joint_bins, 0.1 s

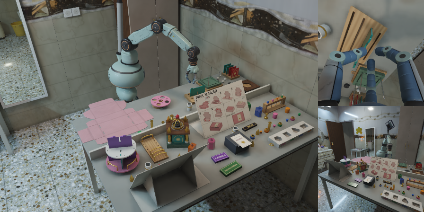R joints 50 48 70 5 59 -151, 399 -475 158, -1 1 -100, -15 99 1, 21, tips 0 -18 146, 16 9 146, -16 9 146. Torso joints 308. Base. Camera -325 -2345 1271, 19 81 -56, 97 -25 -4

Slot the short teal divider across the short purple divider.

128 130 128 128 126 128 36 128 128 128 128 128 128 128 128 128 128 128 128 128
